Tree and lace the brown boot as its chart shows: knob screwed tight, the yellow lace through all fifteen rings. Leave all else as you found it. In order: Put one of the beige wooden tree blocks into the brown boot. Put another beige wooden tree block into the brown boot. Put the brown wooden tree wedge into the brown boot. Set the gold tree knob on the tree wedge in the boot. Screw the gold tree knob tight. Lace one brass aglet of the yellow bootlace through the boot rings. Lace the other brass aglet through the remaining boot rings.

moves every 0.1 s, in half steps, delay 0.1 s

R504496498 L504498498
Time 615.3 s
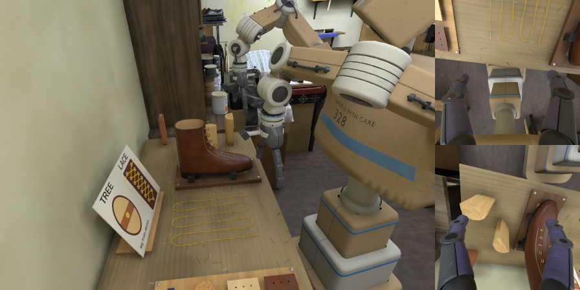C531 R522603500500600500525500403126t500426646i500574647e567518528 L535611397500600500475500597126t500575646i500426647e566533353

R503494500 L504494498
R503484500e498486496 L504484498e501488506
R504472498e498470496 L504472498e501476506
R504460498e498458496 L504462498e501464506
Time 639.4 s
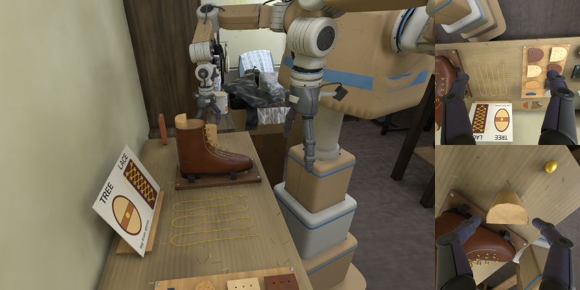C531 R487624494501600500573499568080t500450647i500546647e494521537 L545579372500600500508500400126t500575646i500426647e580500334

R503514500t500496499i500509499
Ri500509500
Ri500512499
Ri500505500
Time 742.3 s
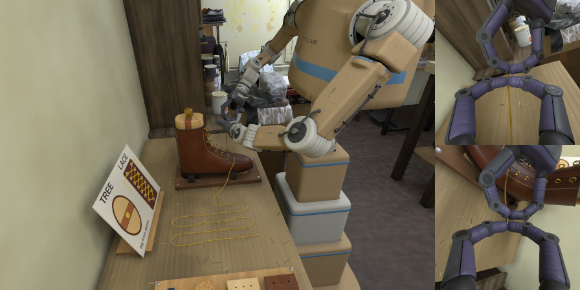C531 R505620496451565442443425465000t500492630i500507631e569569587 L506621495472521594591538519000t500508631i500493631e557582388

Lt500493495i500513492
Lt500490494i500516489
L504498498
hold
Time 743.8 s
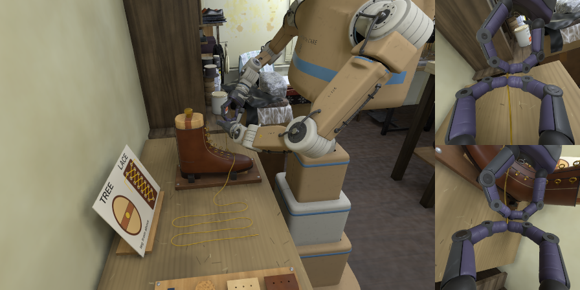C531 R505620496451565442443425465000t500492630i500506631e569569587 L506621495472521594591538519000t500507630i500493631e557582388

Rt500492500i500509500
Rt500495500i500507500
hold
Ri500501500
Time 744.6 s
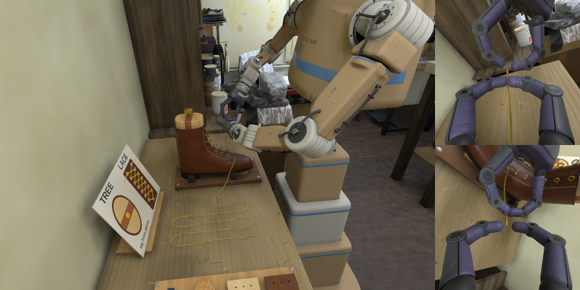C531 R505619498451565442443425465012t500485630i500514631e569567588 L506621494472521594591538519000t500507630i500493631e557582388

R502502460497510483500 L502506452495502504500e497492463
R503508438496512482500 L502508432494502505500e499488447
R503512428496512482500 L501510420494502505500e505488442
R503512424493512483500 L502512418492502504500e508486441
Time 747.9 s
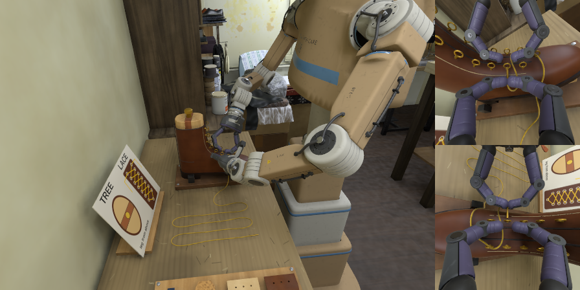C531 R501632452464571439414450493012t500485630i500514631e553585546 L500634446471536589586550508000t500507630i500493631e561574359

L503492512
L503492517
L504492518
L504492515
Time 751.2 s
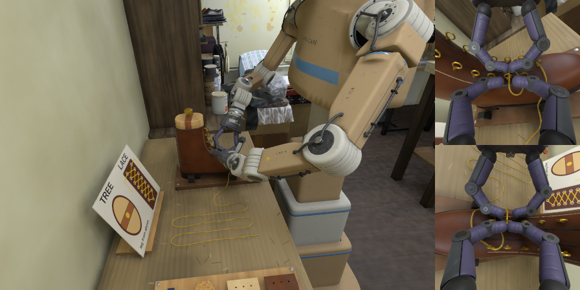C531 R501632452464570438414450493000t500492630i500506631e553585547 L501632450471536589586550508014t500516631i500486631e560574360

R502496501
R501494508 L507492500
R504490518 L512482497
R507486525500498507500 L518474496
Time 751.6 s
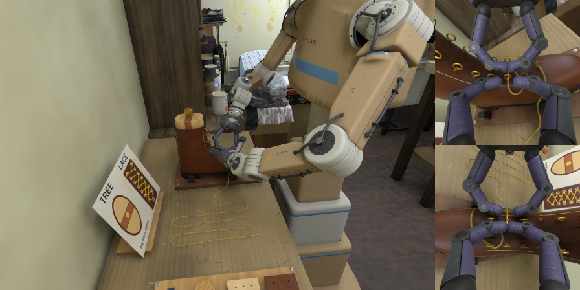C531 R501631454464570438414450493000t500492630i500506631e553585547 L501631450471536589586550508015t500516630i500484631e561574360

R509484526504494518500 L520470497e505486476
R512482528506492529500 L519470508504504501500
R512480528507490542500 L511476523509506501500
R513482529508490547500 L506484536510506500500
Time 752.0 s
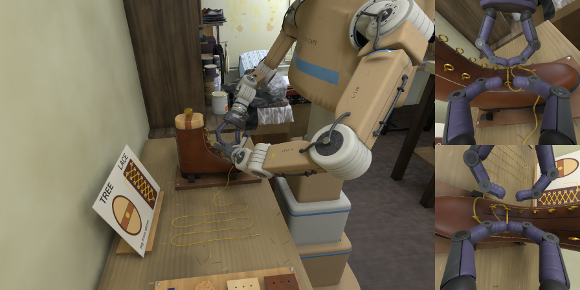C531 R503628459456566439424437487000t500492630i500506631e556585554 L505626450472534590586550508015t500516630i500484631e562572355

R512482528507490545500 L504488542510506500500
R510484524508492537500 L502492541509506501500
R507488517506496526500 L500496537508506503500
R506492509502498514500 L496500529506504502500
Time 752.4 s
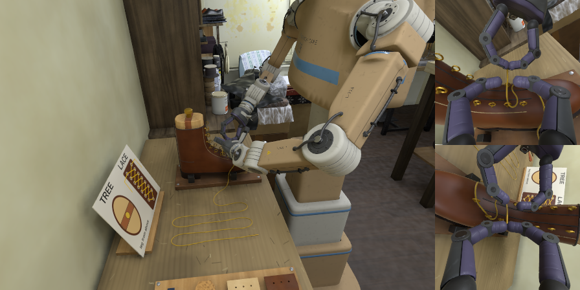C531 R504625465443554439447418478000t500492630i500506631e564585562 L505624459476527593586550508015t500516630i500484631e560574360

L495504521
R503498500500500503500 L495506514
hold
hold
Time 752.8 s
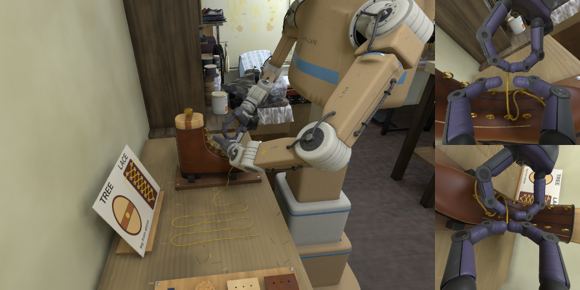C531 R505624465441552439450416477000t500492630i500506631e566586563 L504625463477525594586550507015t500516630i500484631e558576366

hold
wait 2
R500498500 L504498498
hold
L503496500
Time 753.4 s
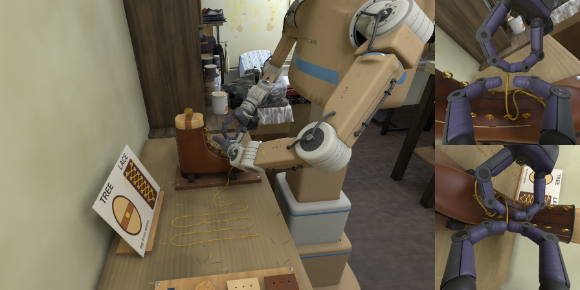C531 R504624465440552439450416477000t500492630i500506631e566586563 L504625463477525594586550507015t500516630i500484631e558576366

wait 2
Lt500494500i500505500
hold
Li500505500
Lt500497500i500505499
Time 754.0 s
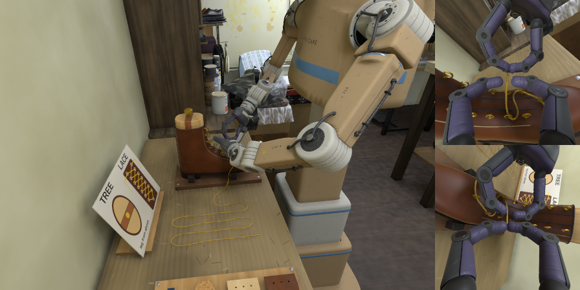C531 R504624465440552439450416477000t500492630i500506631e566586563 L504625463477525594586550507008t500512630i500487631e558576366

Lt500497500i500505499
Lt500497500i500505500
Lt500497500i500505500
Lt500496500
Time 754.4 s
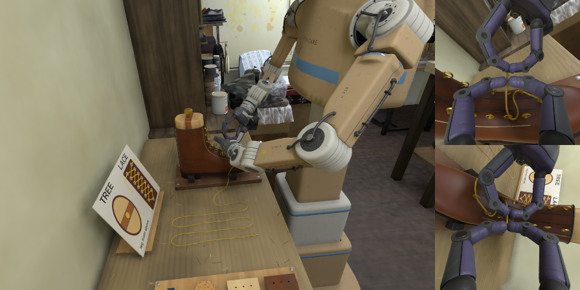C531 R504624465440552439450416477000t500492630i500506631e566586563 L504625463477525594586550507000t500509630i500492630e558576366

Lt500499499i500503498
Lt500494496i500510494
Lt500491493i500515489
Lt500490493i500516489
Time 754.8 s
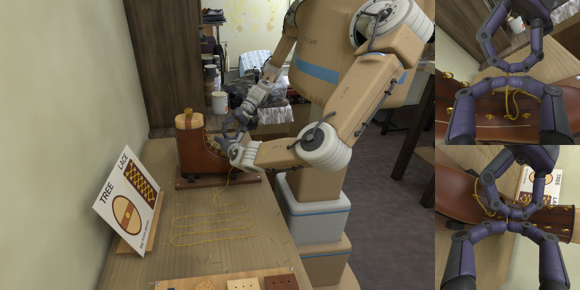C531 R504624465440552439450416477000t500492630i500506631e566586563 L504625463477525594586550507000t500508630i500493631e558576366

hold
Rt500506496i500491495
Rt500502499i500497499
Rt500499500i500501500
Rt500496500i500503500
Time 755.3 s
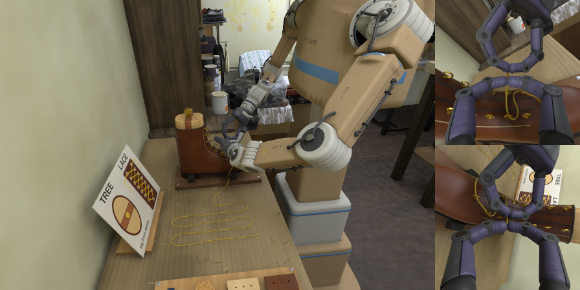C531 R504624465440552439450416477000t500492630i500506631e566586563 L504625463477525594586550508000t500507630i500493631e558576366

Rt500494500i500506500
Ri500508500
Ri500506500
hold
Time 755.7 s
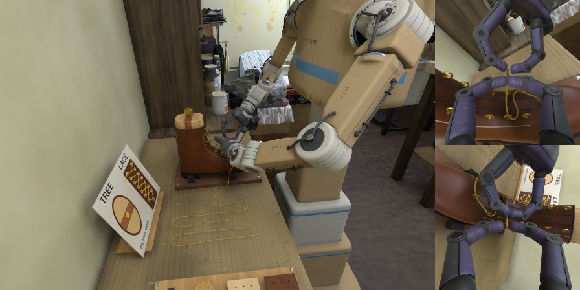C531 R504624465440552439450416477009t500486630i500512631e566586563 L504625463477525594586550507000t500507630i500493631e558576366

hold
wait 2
R503492512
R505488523498500499500
R503492517493498490500 L500496497492494501500
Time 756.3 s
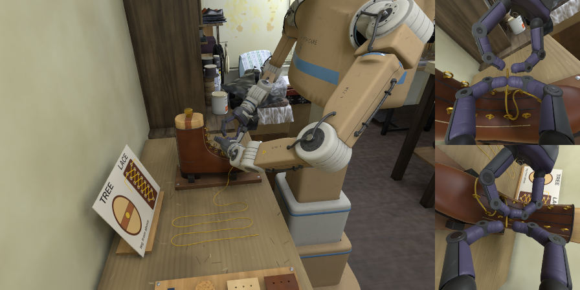C531 R504624466440552439451416477012t500486630i500514631e566585564 L504625463477525594586550508000t500507630i500493631e558576366

R495496504484496481500 L499494494482488504500
R488500496473490476500 L497492488471480506500
R483504493464482474500 L493490485463474508500
R481508489460474474500e456476503 L494490484456468510500e503492485
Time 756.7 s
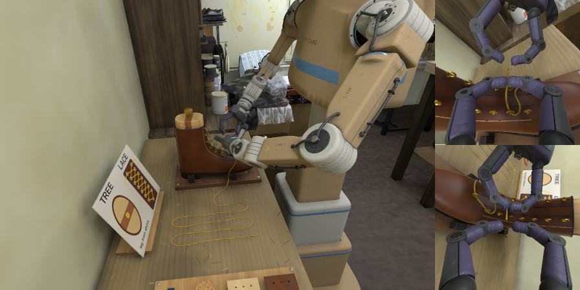C531 R503623468449551431442420485012t500486630i500514631e563582568 L503625462468536588584554508000t500507630i500493631e560575362

R479508488459470475500e450482484 L494490484453466511500e494496501
R479508485461468479500 L493490483453466511500
R477508484463468483500 L490494483456468510500
R474514484475476487500 L487506483468476507500
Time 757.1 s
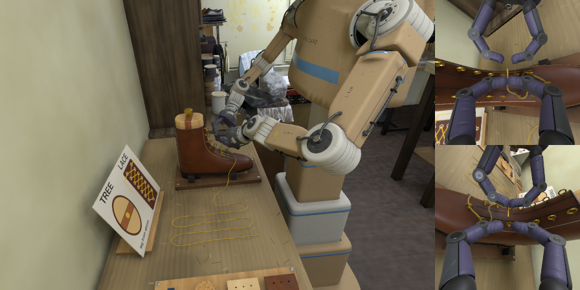C531 R499625464473534410430429494012t500486630i500514631e554578565 L501624458447558562578563508000t500507630i500493631e560574361

R475518487490486490500 L483516486482488504500
R487512491496494495500 L489512492492494501500
hold
hold
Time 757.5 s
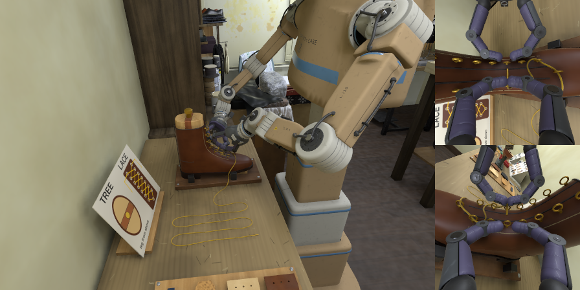C531 R494628461487524404426434494012t500486630i500514631e544577554 L497626454439565545575566506000t500507630i500493631e558576366

hold
R502498501 L496502505499498502500
R502498501500498500500 L494504508499496502500
R502498501 L497502508
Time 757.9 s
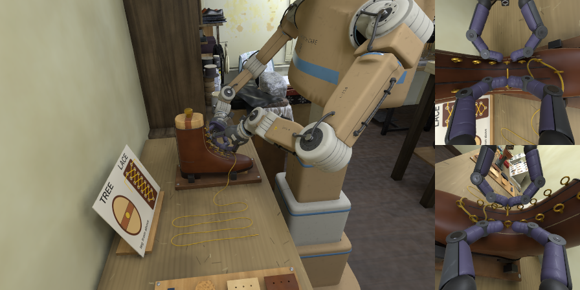C531 R494629462487524404426433494012t500486630i500514631e544577554 L497626455438565544574567507000t500507630i500493631e558576367

R502496501 L500500507
R502496501 L500500507
R502496501 L500500507
R502496501 L499500512
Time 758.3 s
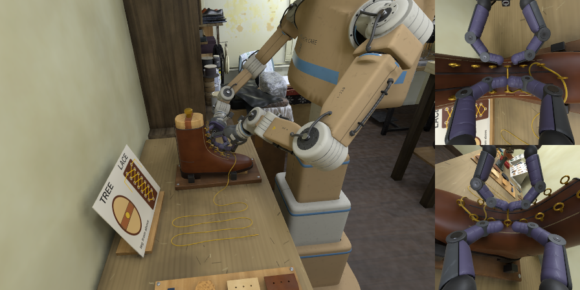C531 R494629462488524404426434493012t500486630i500514631e544577554 L496627457437565543574567508000t500507630i500493631e558577369

L499500514
L499498514
L501498508
hold
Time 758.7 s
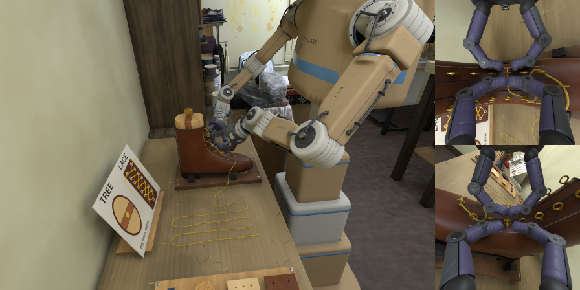C531 R494629462488524404426434493012t500486630i500514631e544577554 L495628459437565543574567507000t500507630i500493631e557578372

hold
L503498500
hold
Rt500506500i500495500
hold
R502498497i500495500
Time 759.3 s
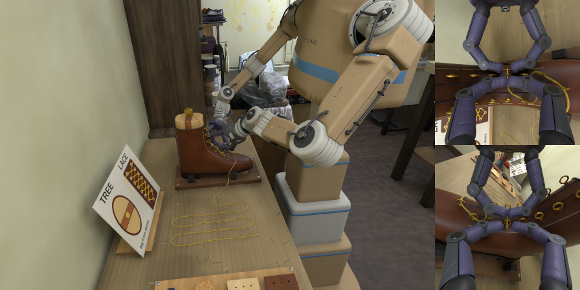C531 R494629462488524404426434493011t500486630i500514631e544577554 L495628460437565543574567507000t500507630i500493631e557578372

Rt500504500i500494500
Rt500503500i500495500
R503496500500498500500t500504500i500495500
Rt500500499i500497498
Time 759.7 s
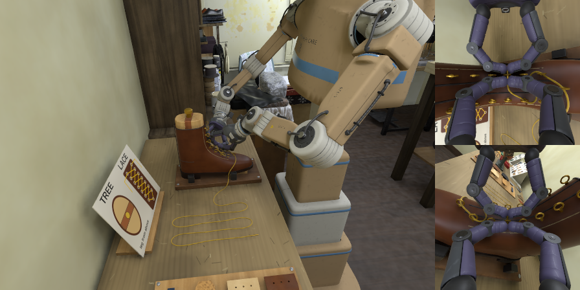C531 R494629462488524404426434493000t500493630i500507631e544577554 L495628460437565543574567507000t500507630i500493631e557578372

Rt500503497i500493495
Rt500505495i500490492
Rt500506495
Rt500509494i500487491
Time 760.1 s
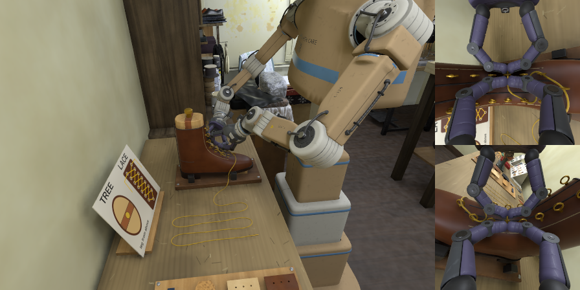C531 R494629462488524404426434493000t500492630i500506631e543576554 L495628460437565543574567507000t500507630i500494631e557578372

Rt500510494i500486491 Lt500494495i500510492
Rt500507496i500490494 Lt500502498i500499497
Rt500505497i500492496 Lt500508500i500492499
Ri500492495 Lt500509501i500490500
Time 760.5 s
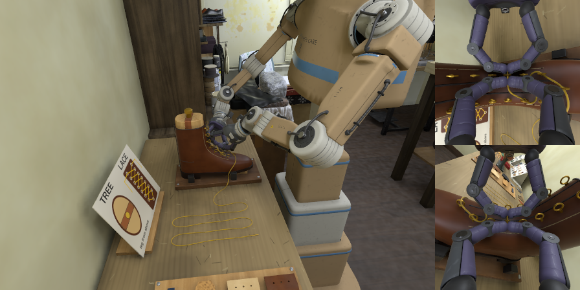C531 R494629462489524404426434493000t500492630i500507631e543576554 L495628460437565543574567507000t500508629i500493630e557578372

Lt500507501
Li500496501
hold
R502498501 L503496500
R499500512 L509488504
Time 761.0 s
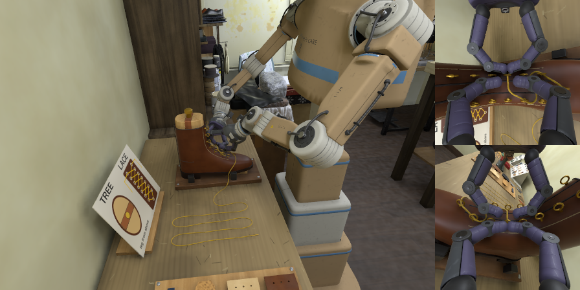C531 R494629462488524404426434493000t500492630i500507631e543576554 L495628460437565543574567507015t500516630i500484630e557578372

R495502524500502503500 L516480509
R493502537507506510500 L522476514502500501500
R493500547516512519500 L523472519506504502500e496498499
R498490550525516530500 L517474532515512503500e495496496
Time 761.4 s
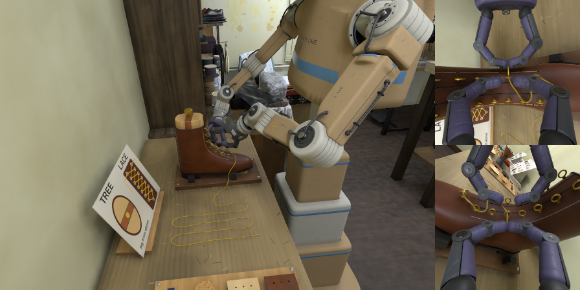C531 R493630467486525404428431493000t500492630i500507631e544576557 L498625462437565543574567508015t500517630i500484631e557578373

R500482554532522538500 L508478543526518504500e501498496
R508472555534524542500t500506496i500491494 L505482551535524506500e501500498
R514466549534524542500t500507495i500489493 L501484553539528508500
R522460545534524539500t500508495i500488492 L500484554540528506500
